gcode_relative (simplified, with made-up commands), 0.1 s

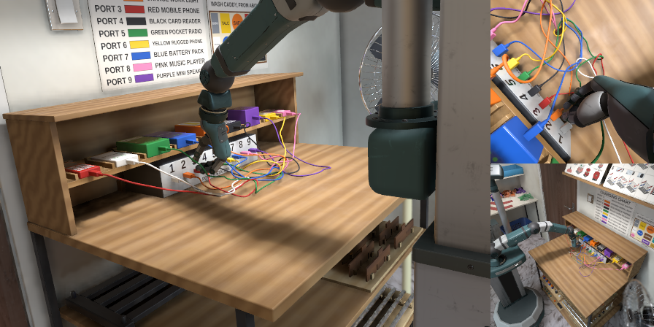R 177 757 859, -6 81 -58, 16 -57 -81, 4, tips 15 37 125, 24 56 125, 6 56 125. Base. Camera -566 7 1117, 75 61 -25, 61 -79 -8

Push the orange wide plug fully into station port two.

G91 G1 X0.2 Y4.1 Z-4.8 A0.0 B0.0 C0.0 S4.0
